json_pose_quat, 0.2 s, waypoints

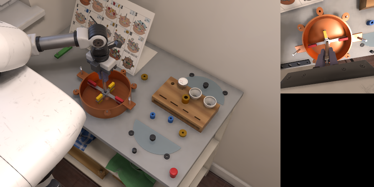R 600 116 958, 1 0 -100, 0 -100 0, 14. Base. Camera 10 -496 1949, 49 36 -80, 59 -80 1
{"arm": {"position": [0.600, 0.116, 0.958], "rotation": [0.001, 1.000, 0.002, 0.003], "gripper": 0.014}, "base": [0.000, 0.000, 0.000]}

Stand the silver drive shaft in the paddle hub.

{"arm": {"position": [0.601, 0.114, 0.944], "rotation": [0.001, 1.000, 0.003, 0.003], "gripper": 0.000}}
